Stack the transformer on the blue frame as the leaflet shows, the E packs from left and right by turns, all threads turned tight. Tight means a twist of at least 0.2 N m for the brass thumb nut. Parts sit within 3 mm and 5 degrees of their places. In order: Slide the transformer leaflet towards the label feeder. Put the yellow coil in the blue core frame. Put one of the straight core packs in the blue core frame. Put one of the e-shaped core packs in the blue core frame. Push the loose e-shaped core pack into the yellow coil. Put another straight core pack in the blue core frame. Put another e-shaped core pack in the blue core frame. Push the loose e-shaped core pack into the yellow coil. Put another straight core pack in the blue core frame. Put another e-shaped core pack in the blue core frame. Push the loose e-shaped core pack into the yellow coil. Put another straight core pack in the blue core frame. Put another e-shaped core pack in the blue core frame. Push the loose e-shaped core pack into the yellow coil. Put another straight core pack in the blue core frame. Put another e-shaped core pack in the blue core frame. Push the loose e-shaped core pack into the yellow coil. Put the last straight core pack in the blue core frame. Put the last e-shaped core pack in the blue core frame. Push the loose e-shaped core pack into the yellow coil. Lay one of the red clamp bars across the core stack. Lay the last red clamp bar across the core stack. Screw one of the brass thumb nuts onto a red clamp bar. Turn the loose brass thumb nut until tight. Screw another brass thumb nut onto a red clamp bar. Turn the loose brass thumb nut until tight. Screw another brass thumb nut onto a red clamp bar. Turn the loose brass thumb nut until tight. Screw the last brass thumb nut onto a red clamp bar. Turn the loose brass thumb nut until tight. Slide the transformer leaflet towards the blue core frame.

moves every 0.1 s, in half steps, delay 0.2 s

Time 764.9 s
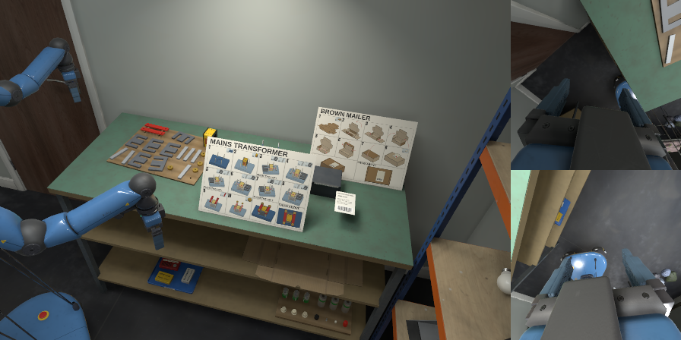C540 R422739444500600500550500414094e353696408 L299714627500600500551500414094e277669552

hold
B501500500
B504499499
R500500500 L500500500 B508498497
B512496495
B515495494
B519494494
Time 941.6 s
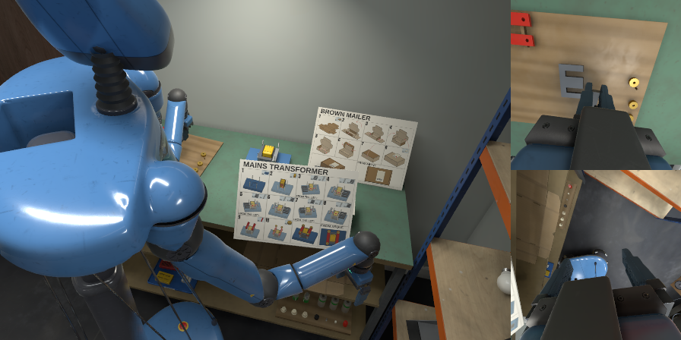C540 R583758408500600500537500407094e508715383 L430743592500599517590507458015e425719510

L630482496499494490500
L630482494493492493500
L632482492493492495500
L632482494493494495500
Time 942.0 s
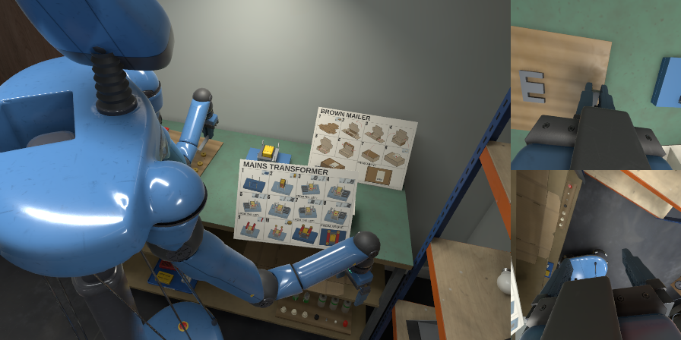C540 R583758408500600500537500407094e508715383 L459740591506598520593502463015e435717511

L630480492489494495500
L628480490486492500500
L626482491486492502500
L620484491486494504500
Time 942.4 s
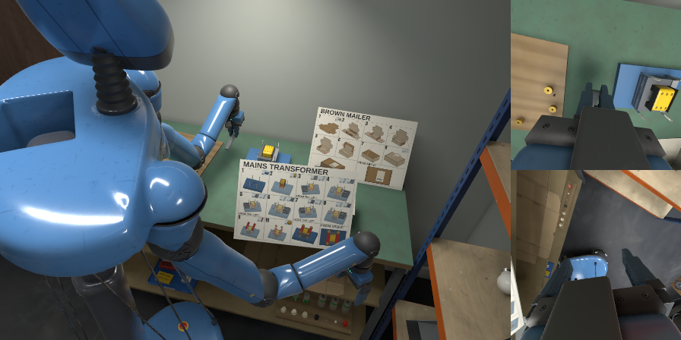C540 R583758408500600500537500407094e508715383 L488736589508599514595497469015e449710517

L596496492485494506500
L566510494485496506500
L532518496487498506500
L508518499489500505500
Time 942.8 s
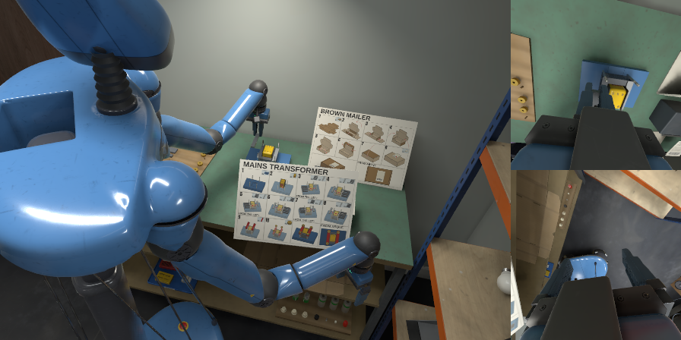C540 R583758408500600500537500407094e508715383 L514734587503600503597498475015e465696524

L498512498491500505500
L498506498
L498504498498500502500
L498500500
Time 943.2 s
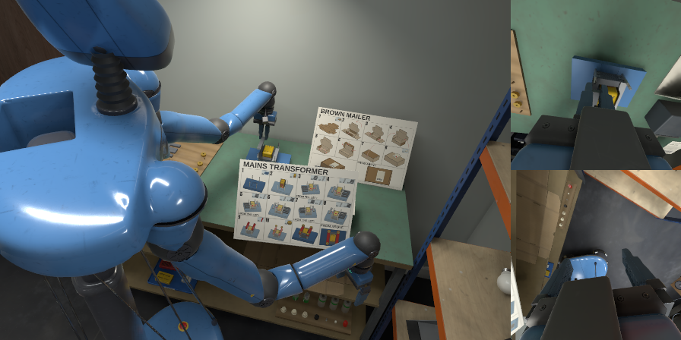C540 R583758408500600500537500407094e508715383 L518738587499600494597500476015e470688528

hold
hold
hold
hold
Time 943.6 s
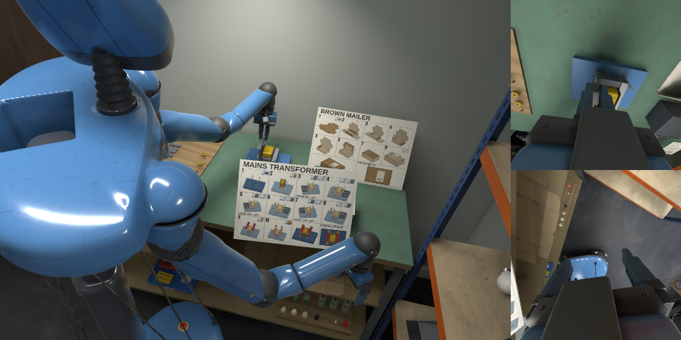C540 R583758408500600500537500407094e508715383 L518738587498600493597501476015e470687528

hold
L500506500
L500512500500498498500
L500514500
L500512500
L500508504
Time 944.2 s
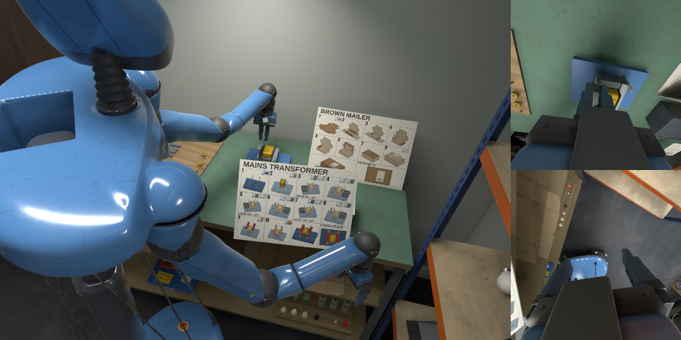C540 R583758408500600500537500407094e508715383 L518740587498600493597500476015e470687528

L501504506
L500512504
L500522504
L500528504502500500500
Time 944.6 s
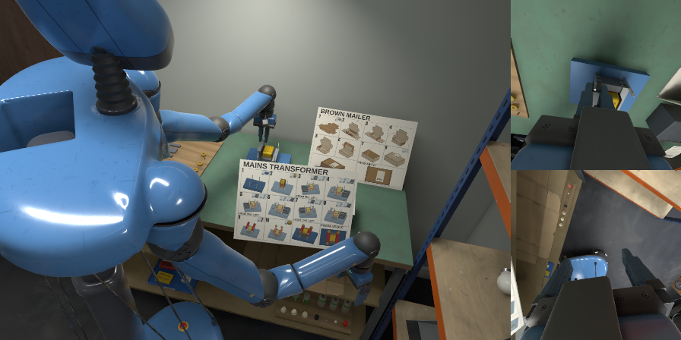C540 R583758408500600500537500407094e508715383 L518742587498600493597500476015e470687529

L500528504504500500500
L500518502506500499500
L502506502510500497500
L502502500
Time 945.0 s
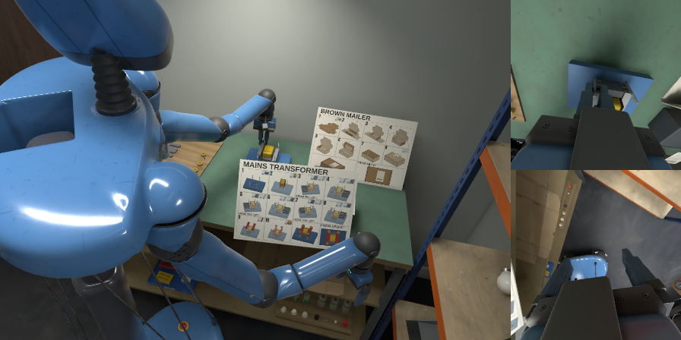C540 R583758408500600500536500407094e508715383 L518747587499600494597500476015e470687528

L502502500506500499500
L502502500
hold
hold
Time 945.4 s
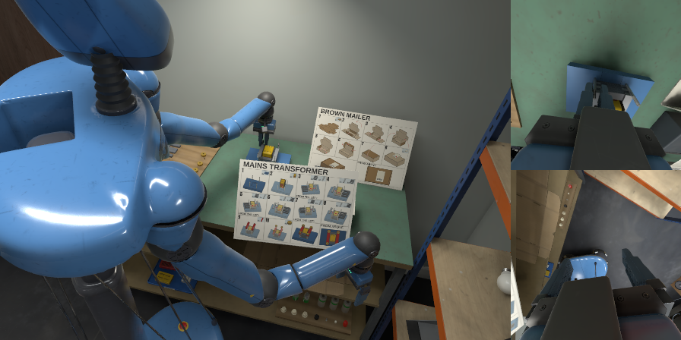C540 R583758408500600500537500407094e508715383 L518748587500600499597500476015e468692525

L500500500502500498510
L500500500502500498508
hold
hold
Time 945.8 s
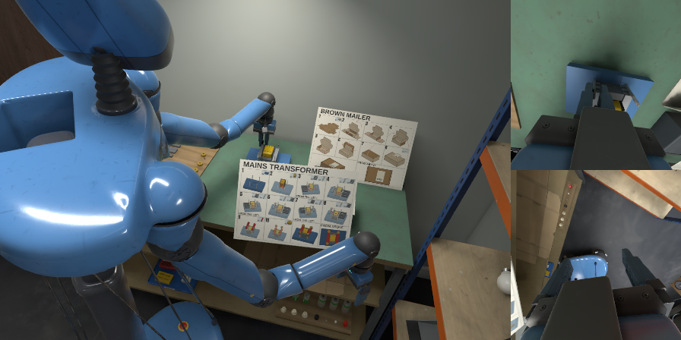C540 R583758408500600500537500407094e508715383 L518748587500600500597500476015e468692525

hold
hold
L500494500
L500472500
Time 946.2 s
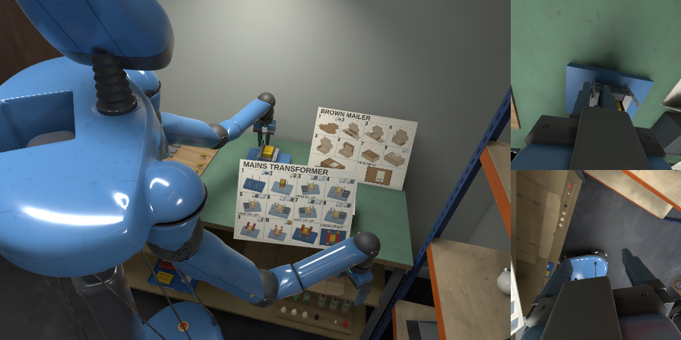C540 R583758408500600500537500407094e508715383 L519749587500600500597500476023e468692525

L498448500500498500500
L484438500500494500500
L466442502500488500515
L438472504502476500500
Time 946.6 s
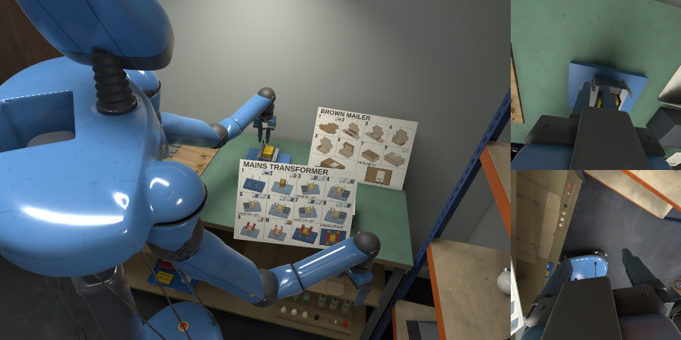C540 R583758408500600500537500407094e508715383 L518741587501600500597499477023e468692525

L414502506504466498500
L404516508505464495500
L402518508507464493500
L404518506507462493500
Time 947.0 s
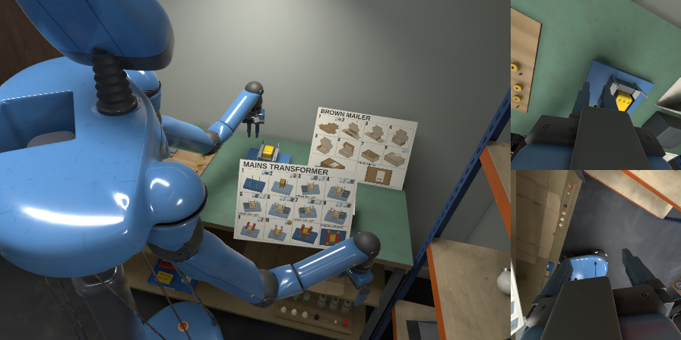C540 R583758408500600500537500407094e508715383 L503736588502600503600498497031e461699524

L404518506507462495500
L404516508507464495500
L404516508505464495500
L404518508502462498500
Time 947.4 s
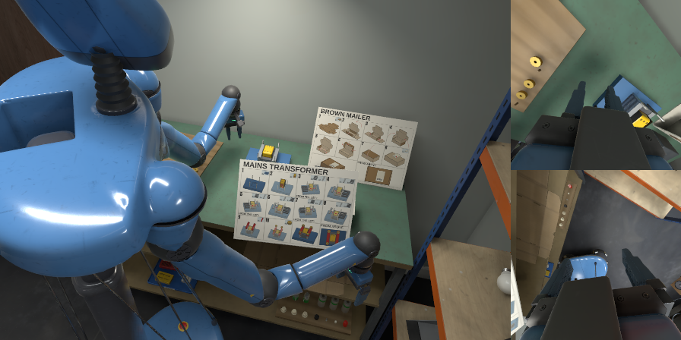C540 R583758408500600500537500407094e508715383 L482740590505599510596492525038e448710518

L402518506500462500500
L402516506500464498500
L404516506500464498500
L404518504496464500500
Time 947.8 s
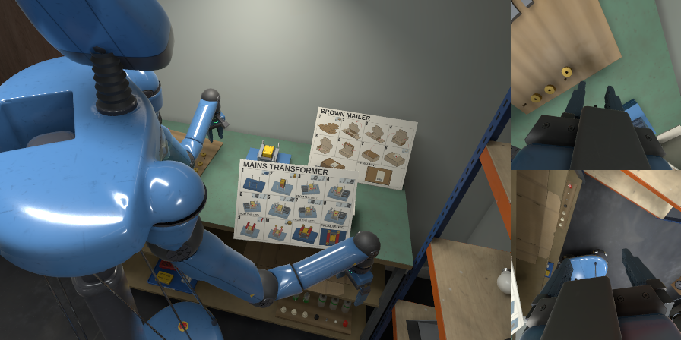C540 R583758408500600500537500407094e508715383 L463744591505599513587490548038e437716513

L404516504492464501500
L404516504490464501500
L402516504490462501500
L402518504492462499500
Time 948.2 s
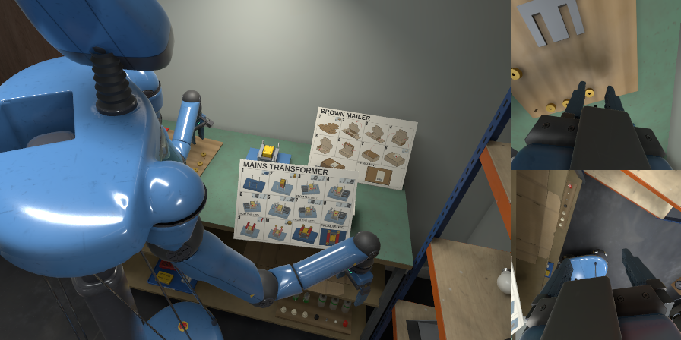C540 R583758408500600500537500407094e508715383 L439748593502599510567491573038e429717512

L406516503494464499500
L418512502496468500500
L432510502496474500500
L452508502496482500500
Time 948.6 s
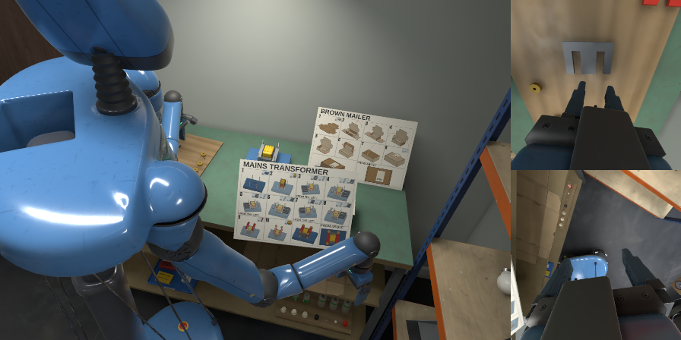C540 R583758408500600500537500407094e508715383 L418752594501600504544496590038e421716514

L472506499496490500500
L486502500496494500500
L492500501496496500500
hold
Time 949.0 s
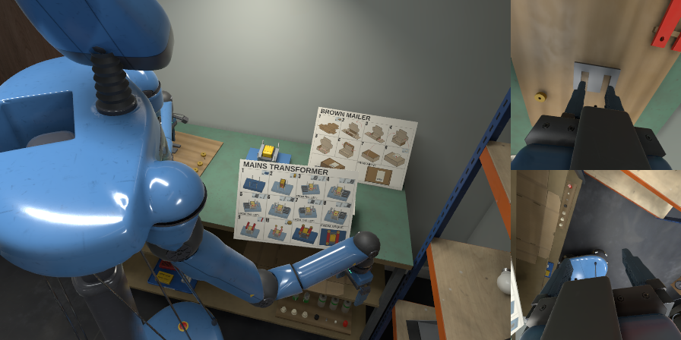C540 R583758408500600500537500407094e508715383 L409753594500600501533499594038e417715516

L498500498
hold
hold
hold
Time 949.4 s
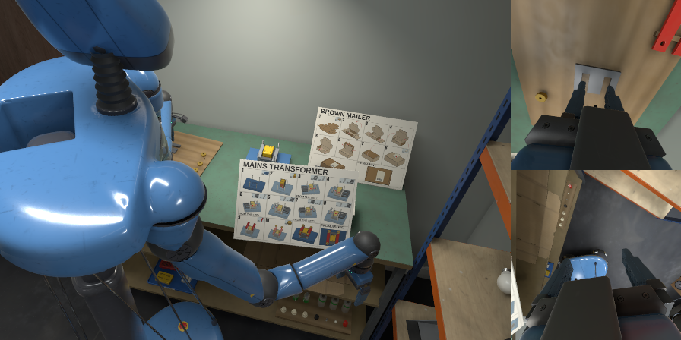C540 R583758408500600500537500407094e508715383 L408753594500600500532500595038e417715517

L502516500
L504534500
L504538498
L502532500
L502526500
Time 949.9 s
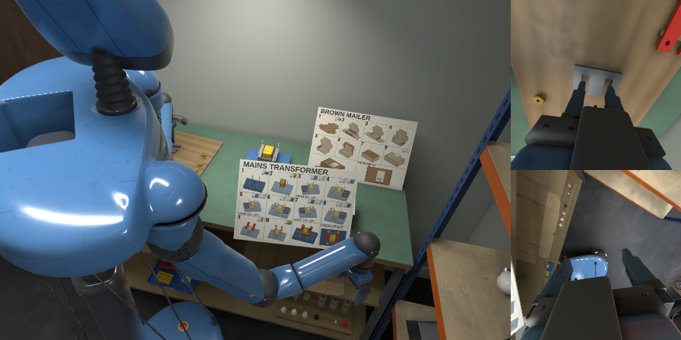C540 R583758408500600500537500407094e508715383 L408757594500600500532500595038e417715516

L500522498
L496512500
L494504503
L494500503
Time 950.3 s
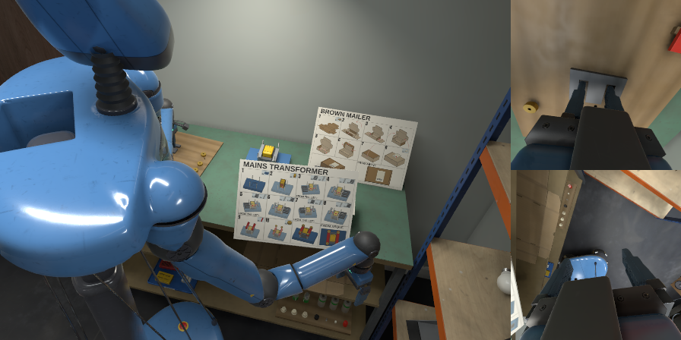C540 R583758408500600500537500407094e508715383 L408763594500600500532500595038e417716515

L494498501
hold
hold
L500500500500500500462
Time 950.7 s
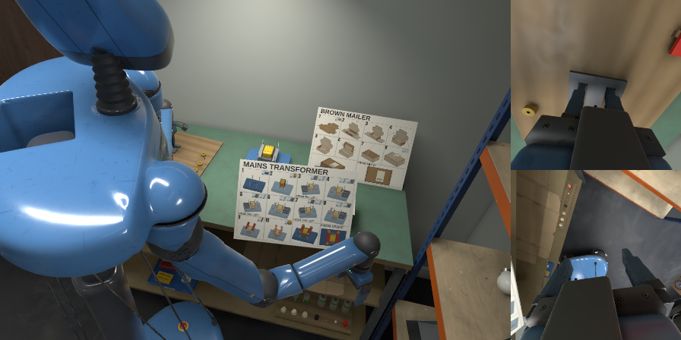C540 R583758408500600500537500407094e508715383 L407764594500600500532500595038e417716515

hold
hold
hold
hold
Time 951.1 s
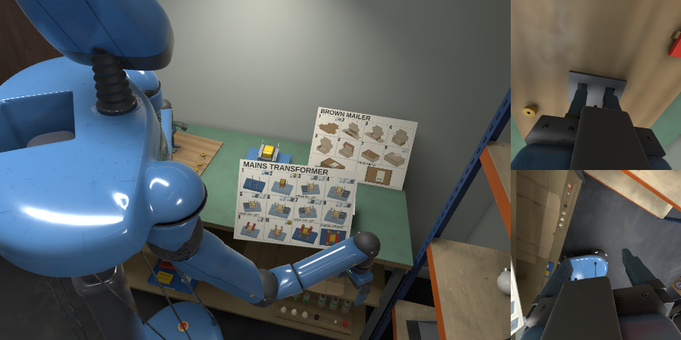C540 R583758408500600500537500407094e508715383 L407764594500600500532500595032e417716515

hold
L500472500
L508446499502504500500
L534440496506522501500
L565448490510542503500
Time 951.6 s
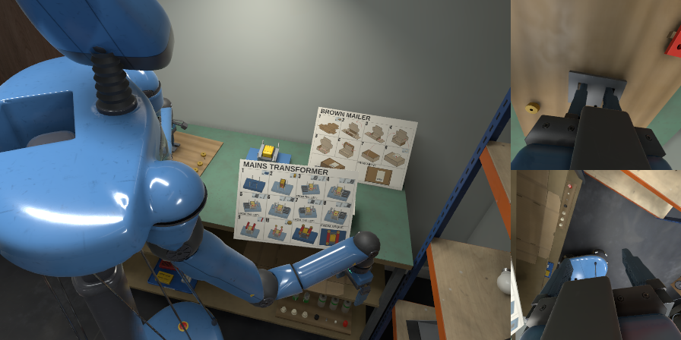C540 R583758408500600500537500407094e508715383 L407760594500600500532500595032e417716515

L595460484512560503500
L615472482512572503500
L620478479510576503500
L620478479511576505500
